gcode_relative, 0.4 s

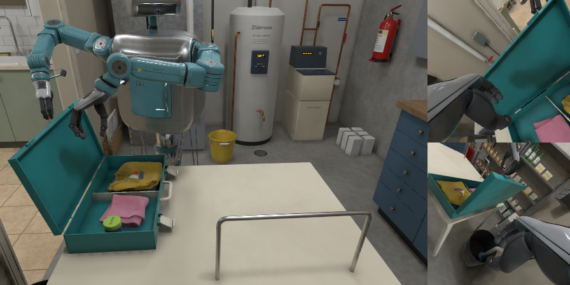R 334 -360 1043, 0 0 -100, 82 57 0, 34, tips 15 23 124, 21 71 125, 4 71 126. L 571 35 1113, 12 8 -99, -45 89 2, 38, tips 15 -20 125, 21 -73 125, 4 -73 126. Base. Camera 1232 596 1477, -86 -23 -45, -27 96 1

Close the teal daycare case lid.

T1 G91 G1 X0.0 Y0.0 Z0.0 A0.0 B0.0 C0.0 S33.9
T2 G91 G1 X-21.7 Y-47.2 Z40.7 A-0.6 B3.2 C-2.1 S37.3
